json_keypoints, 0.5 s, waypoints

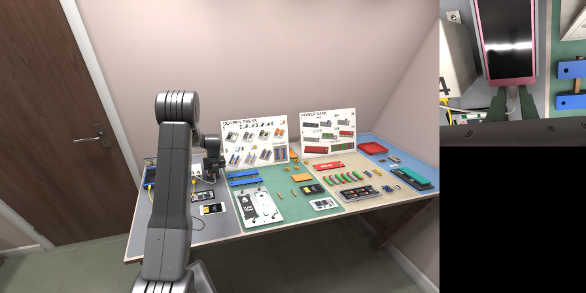R 489 -372 849, 0 0 -100, -34 -94 0, 19. Base. Camera -93 -48 1516, 70 -43 -58, -52 -85 0
{"arm": {"points": [488.9, -371.8, 968.7, 495.3, -353.4, 848.7, 482.3, -389.9, 848.7]}, "base": [0.0, 0.0, 0.000]}

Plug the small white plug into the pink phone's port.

{"arm": {"points": [480.8, -370.0, 1011.7, 494.2, -332.8, 891.7, 467.3, -406.8, 891.6]}, "base": [-0.2, -0.6, 0.000]}
